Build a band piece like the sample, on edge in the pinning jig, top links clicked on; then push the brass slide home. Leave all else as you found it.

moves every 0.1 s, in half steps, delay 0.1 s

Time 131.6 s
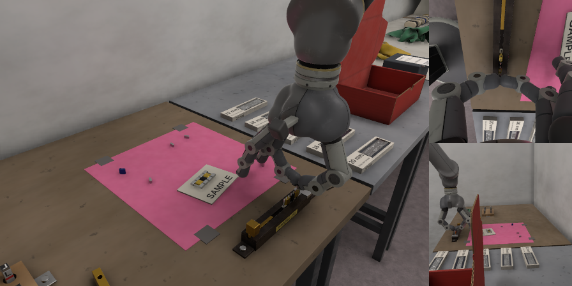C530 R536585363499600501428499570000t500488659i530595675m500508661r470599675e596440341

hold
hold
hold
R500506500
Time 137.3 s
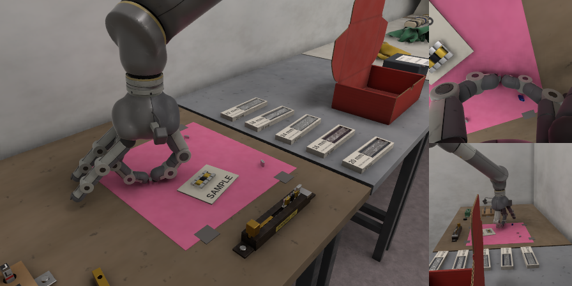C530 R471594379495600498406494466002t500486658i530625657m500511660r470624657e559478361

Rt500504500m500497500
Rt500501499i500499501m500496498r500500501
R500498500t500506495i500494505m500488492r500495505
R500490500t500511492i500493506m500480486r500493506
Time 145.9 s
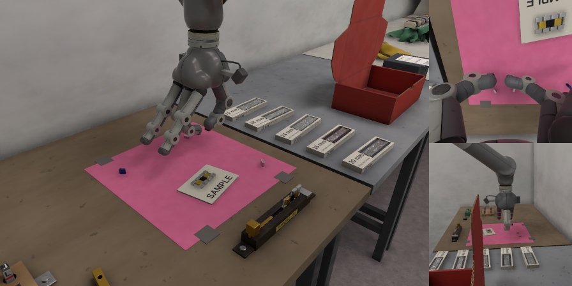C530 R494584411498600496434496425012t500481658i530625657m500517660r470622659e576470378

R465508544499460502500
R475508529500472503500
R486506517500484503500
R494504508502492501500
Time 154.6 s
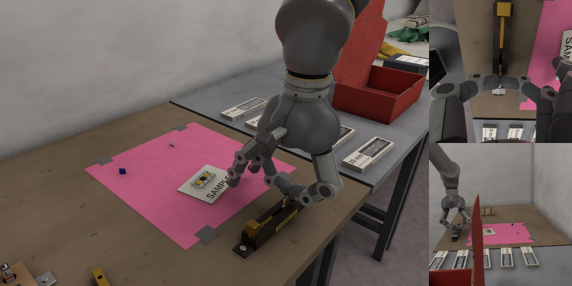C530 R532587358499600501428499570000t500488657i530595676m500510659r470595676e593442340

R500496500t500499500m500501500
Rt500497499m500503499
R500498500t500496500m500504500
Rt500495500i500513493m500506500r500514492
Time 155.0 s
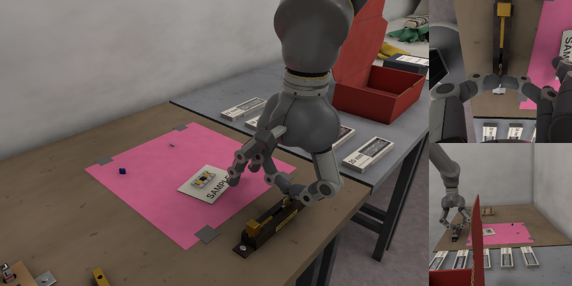C530 R532586358500600501428499570000t500487657i530595676m500510659r470595676e593442340

Rt500496501i500520489m500505501r500517490
Rt500497501i500518490m500504501r500516490
Ri500513491r500516489
R500494500i500511491r500513491
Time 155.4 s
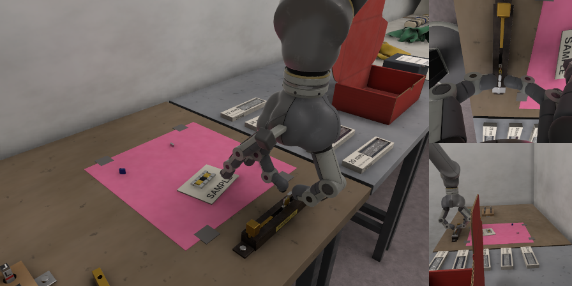C530 R532586358500600501428499570010t500482657i530612666m500516660r470611668e593442340

R500486500i500509493r500509493
R496488505500504500500
R491494511500510500500i500502498r500502498
R476496524500522500500
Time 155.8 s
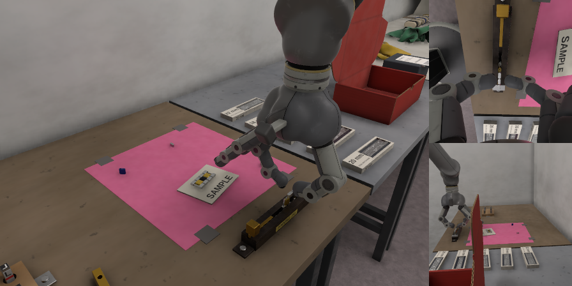C530 R531584359499600501429499571012t500481658i530625657m500517660r470623658e594441340

R461494540502534501500
R445496556502548501500r500503497
R438498566502558501500
R434500570502560501500
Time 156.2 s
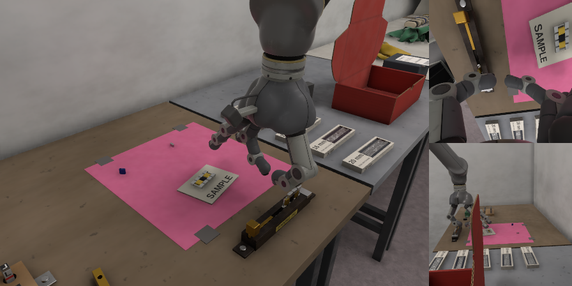C530 R523583367499600501450498586012t500481658i530624657m500517660r470622659e589444341

R431500571502560501500
R431502571502560501500
R431502571504560501500
R431504571504562501500
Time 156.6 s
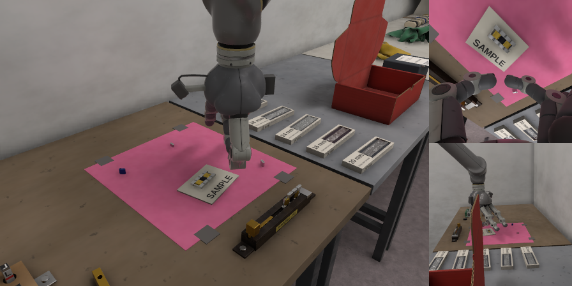C530 R508583383501600502495498600012t500481658i530624657m500517660r470622659e576453344

R431504568503560502500
R431506571502560501500
R434506570503560500500
R438510566503554500500
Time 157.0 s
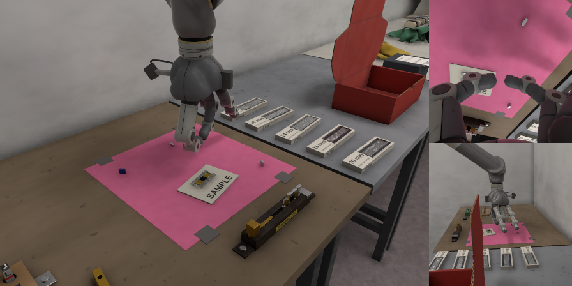C530 R492584398502600503542496591012t500481658i530624657m500517660r470622659e563467348

R444508558503548502500
R458508543503538502500
R469508529502526501500
R481506518502514501500
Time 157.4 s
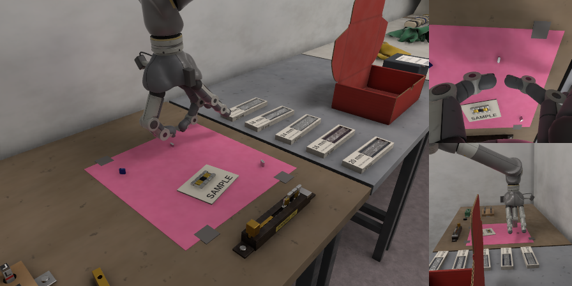C530 R481586411505600504572494569012t500481658i530624657m500517660r470622659e553484354

R493504509502506501500
hold
R500500500
hold
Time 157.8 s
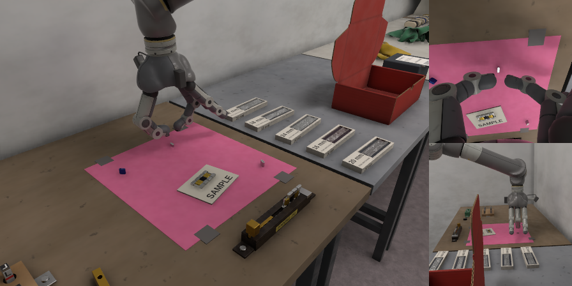C530 R478587413505600504577494563012t500481658i530624657m500517660r470622659e552488356

hold
R498508499
R498518499
R500526500
R500526500
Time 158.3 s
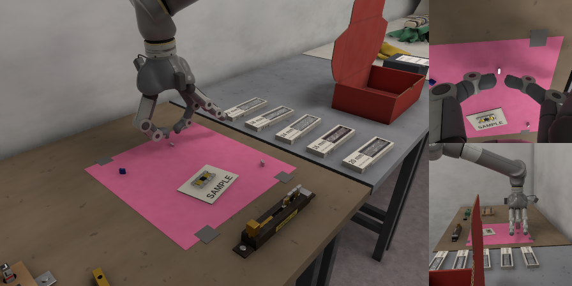C530 R478589413504600504577494564012t500481658i530624657m500517660r470622659e551489356

R500522500
R502518501
R502510501
R500504500
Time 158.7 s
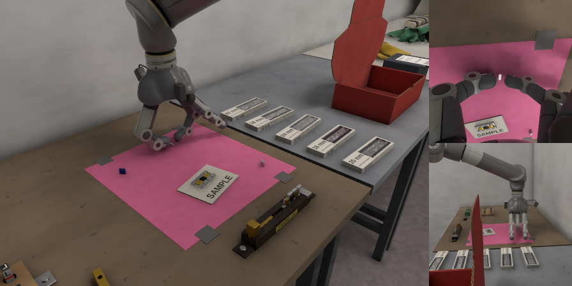C530 R478594413504600504577494564012t500481658i530624657m500517660r470622659e550491357

R500502500
hold
hold
hold
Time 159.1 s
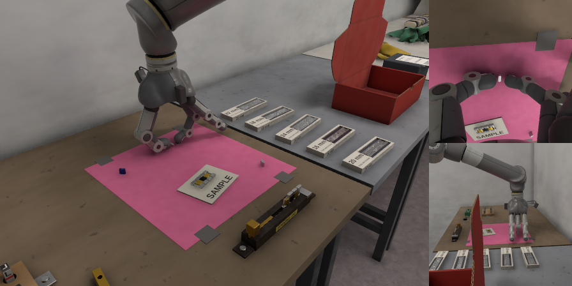C530 R478595413504600504577494564012t500481658i530624657m500517660r470622659e550492357

Rt500505500m500495500r500502498
hold
Rt500505500m500495500
Rt500504500m500495500r500503497
Rt500504500m500495500
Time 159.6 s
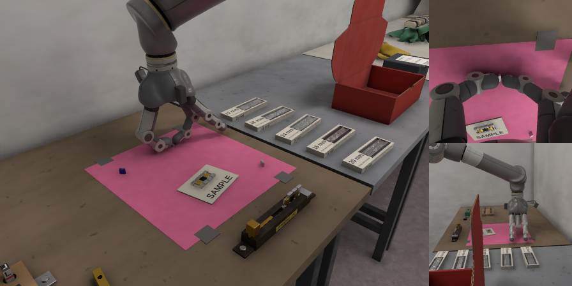C530 R478595413504600504577494564002t500486658i530624657m500512660r470621660e550492357

Rt500504500m500496500
Rt500500499m500499499
Rt500502498i500498502m500495497r500502498
R500496500i500497503r500501499
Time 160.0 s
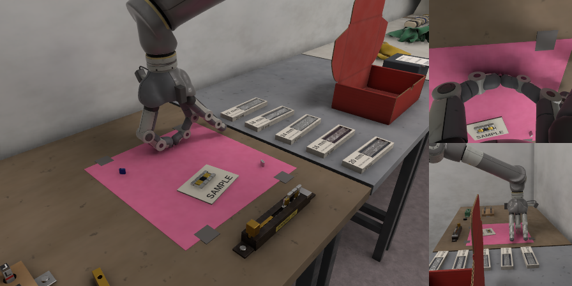C530 R478594413504600504577494564000t500488658i530624657m500509660r470621661e550492357

R500488500t500503498i500496504m500494497r500501499
R500478500t500504498i500494505r500500499
R500468500i500494505m500493496r500500499
R500464500t500505497i500495504m500492496r500501499
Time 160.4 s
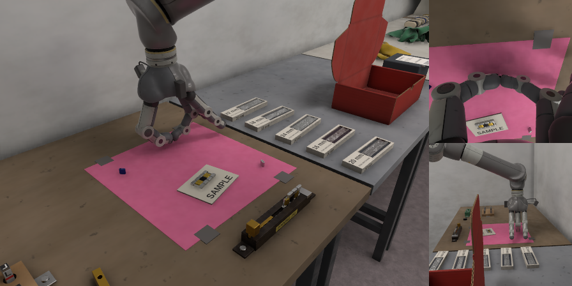C530 R478591413504600504577494564000t500488658i530619662m500509660r470617664e551490356

R500464500i500495503r500502498
R500472500t500506496i500496503m500491495r500503498
Ri500496503m500490494r500503498
R500498500
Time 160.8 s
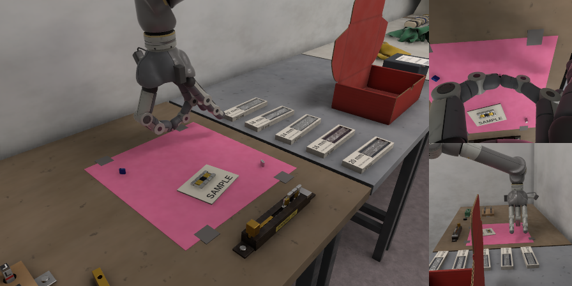C530 R478584413504600504577494564000t500488658i530613666m500509660r470614666e552487356

Rt500507496i500497502m500489494r500501499
Rt500508495m500488493r500499501
R502498497i500497501m500487493
R505496494500496500500t500509494i500497502m500486492r500497502
R516492482500484500500i500496502r500498501
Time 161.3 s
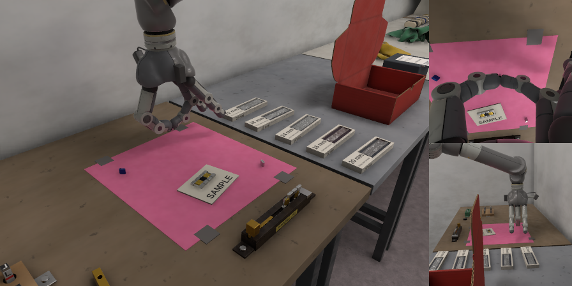C530 R478584413504600504577494564000t500488658i530609669m500509660r470616665e552487356

R532492466497472500500t500510494m500485491r500498501
R545490449499458502500t500511493i500497502m500484490r500496503
R558492436500446500500i500497502r500494504
R564492426498442499500m500483489
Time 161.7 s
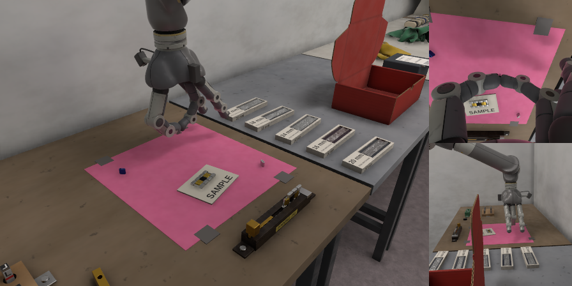C530 R484583406503600504562495579000t500488658i530605671m500508660r470612667e557476351

R565494427498440499500t500512492i500497502m500482488
R565496427497438500500i500497501m500481488r500497502
R565498427496440499500t500513492i500497501r500496502
R565498427497440498500t500513491i500497501m500480487
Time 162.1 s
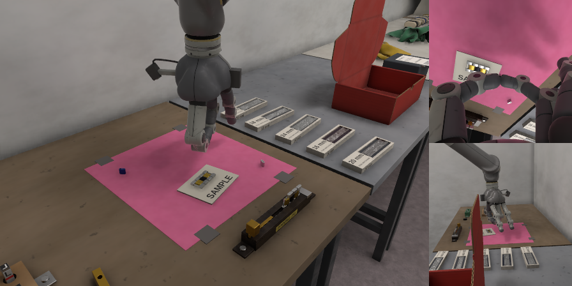C530 R499582390500600504519496598000t500488658i530602673m500508660r470607671e570459344

R565498427498438499500t500514491i500498501m500479486r500497502
R565500427498440499500t500514490i500497501r500495502
R565502427497440498500i500497502m500478485
R562502432498442496500
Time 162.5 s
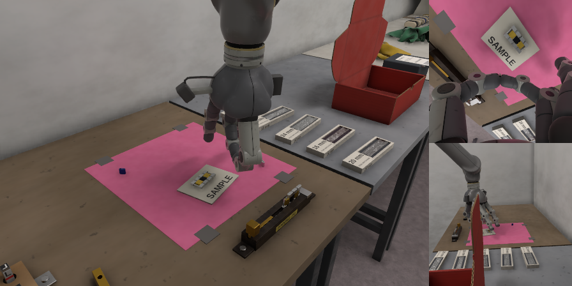C530 R513581373498600503472497596000t500488659i530598674m500509660r470602673e583448341

R557504438498448496500i500498501r500496502
R548506446497458498500
R534506460498468499500
R521504476498480499500
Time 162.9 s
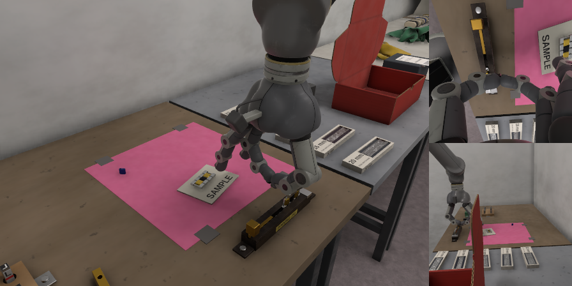C530 R526582359499600501436498577000t500488659i530595676m500508660r470596676e592442339

R511504486498490499500
R504504495
R500504500
R502504501
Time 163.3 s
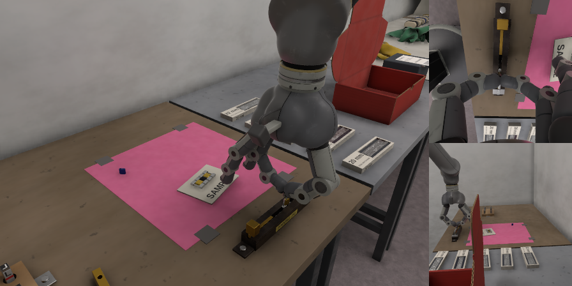C530 R529583355499600501428499570000t500488659i530595676m500508660r470595676e594441338

hold
R500500500
hold
hold
R500504500
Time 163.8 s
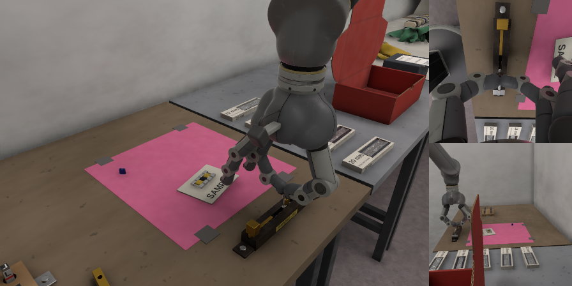C530 R529584355499600501429499570000t500488659i530595676m500508660r470595676e594441338

R502508501
R502506501
R502502501
R502502501
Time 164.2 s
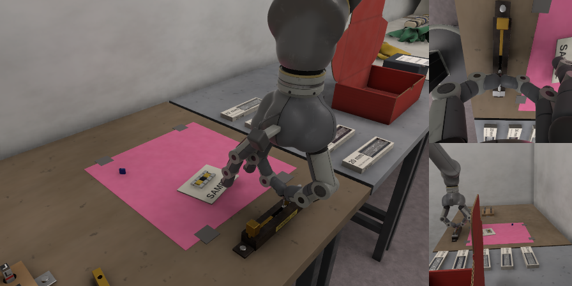C530 R529585356499600501429499570000t500488659i530595676m500508660r470595676e593442338

R502504501
R499504502
R500504500
R500502500
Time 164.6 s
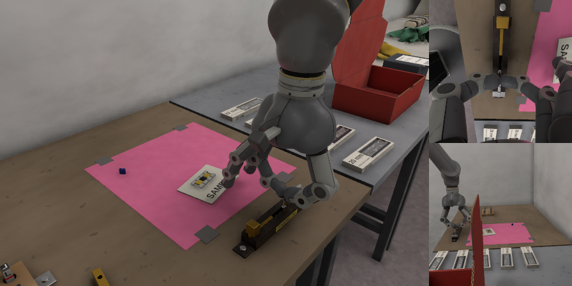C530 R529586356499600501429499570000t500488659i530595676m500508660r470595676e592442339

hold
hold
R500506500
R500510500
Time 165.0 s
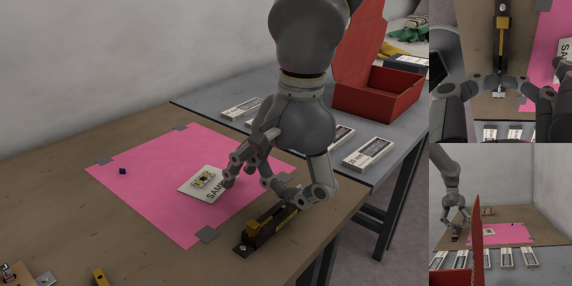C530 R529586356499600501429499570000t500488658i530595676m500509660r470595676e592442339

R503514500
R503518500
R503520500
R503524500
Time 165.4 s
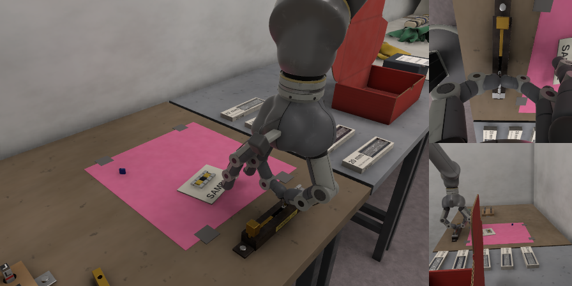C530 R529587356499600501429498570000t500488658i530595676m500509660r470595676e592442339

hold
hold
R503508500t500511494i500499500m500482490
R502496501t500504498i500499500m500493497
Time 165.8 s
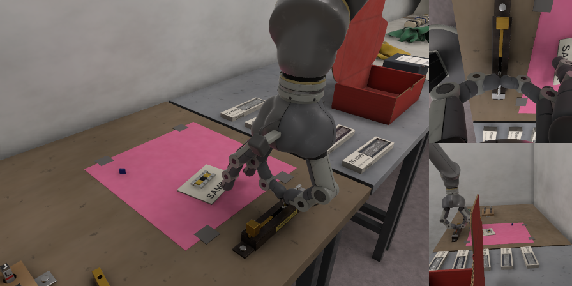C530 R529587356499600501429498570000t500487657i530595676m500509659r470595676e591442339

R500496500t500499500i500501500m500501500
Rt500498500i500501500m500502500
Rt500496500m500504500
Rt500495500i500513493m500507500r500513493
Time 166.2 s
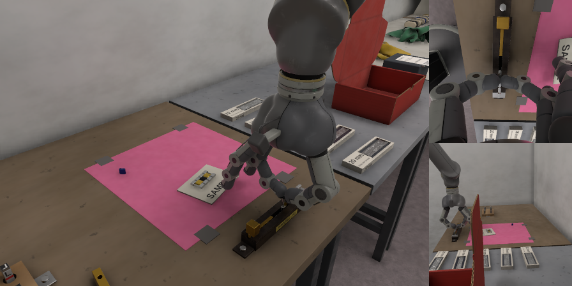C530 R529586356499600501429499570000t500486657i530596676m500510659r470595676e592442339

Ri500517491r500519489
Rt500497500i500516490r500522486
R502498501i500516489m500502501r500515489
R502488501i500513490r500511492
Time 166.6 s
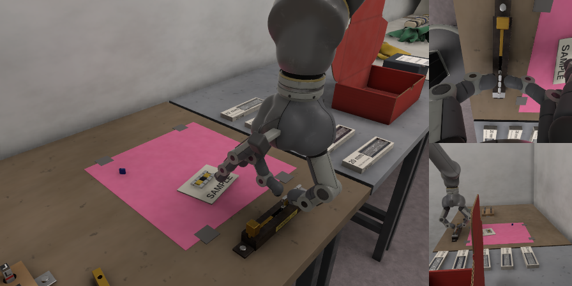C530 R529586356499600501429499570011t500482657i530612666m500516659r470616664e592442339

R500478500r500506495
R494480495i500503497r500504497
R487490487i500504496
R471494469502500501500r500501499
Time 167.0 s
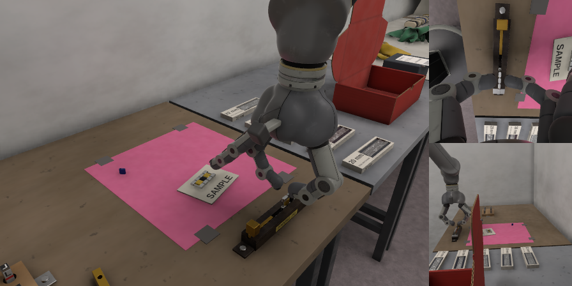C530 R528582355499600501429499570012t500481657i530621660m500517660r470624657e594441338

R454494451503500502500
R442496439503500502500
R437500435503500502500r500503497
R447504445503498502500
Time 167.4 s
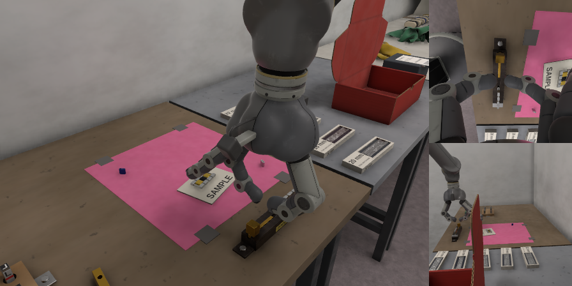C530 R518581344498600503429496570012t500481657i530621660m500517660r470622660e590443334

R463506460502498504500
R479506478
R492504491
R497502498
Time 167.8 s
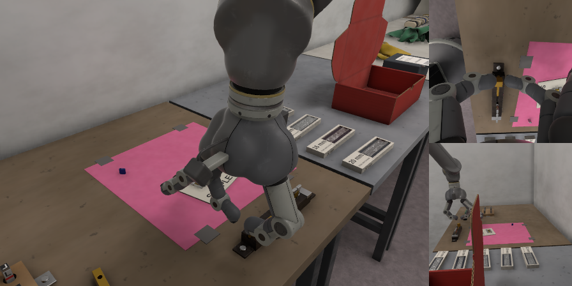C530 R510583336496600504428494569012t500481657i530621660m500517660r470622659e585446330

hold
hold
R502506501t500504501i500504497m500496500r500502498
R502514501t500505501m500495500
R500522500m500495500
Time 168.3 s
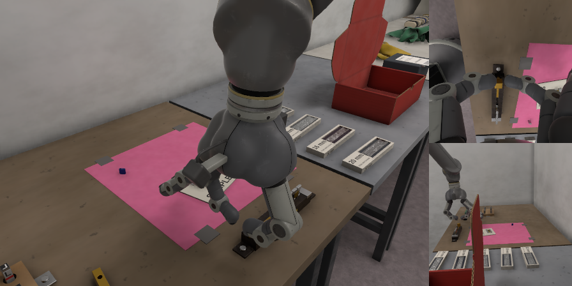C530 R510583336496600504428494569011t500482658i530622659m500516660r470622659e584446330

R500524500t500504500m500495500r500503497
R503522502t500504500m500495500
R505516504t500504500m500496500
R507508508t500500499m500499499
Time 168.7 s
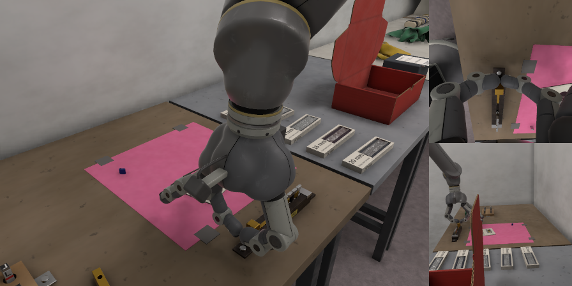C530 R510588336496600504428494569000t500487658i530625657m500509660r470621660e581448330

R511504511t500503497i500497502m500493496r500502498
R514500514t500502498i500493506m500496498r500498502
R516500515t500502499i500493506r500497502
R518500519i500493506r500498502
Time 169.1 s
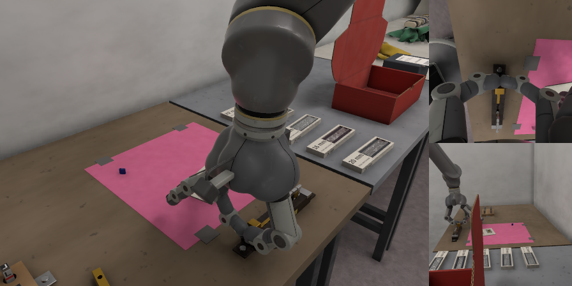C530 R512590339496600504428494569000t500488657i530622659m500507660r470619662e582448331

R518500519i500493505
R513500516r500496503
R511500511t500501499i500497502r500498502
R508500509i500498501m500498499
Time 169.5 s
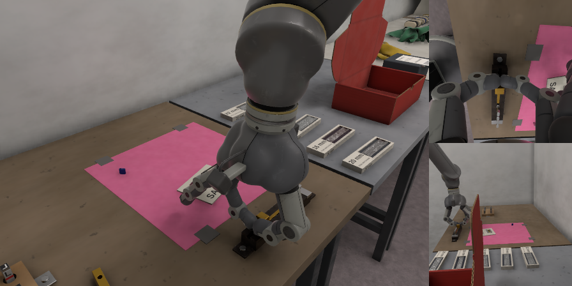C530 R516590342496600504428494569000t500488658i530613666m500508660r470617664e584446333

R505498507i500498501r500499501
R503500502r500500499
R503500502t500504498i500501500m500494497r500502499
Rt500509495i500500501m500487492r500501499
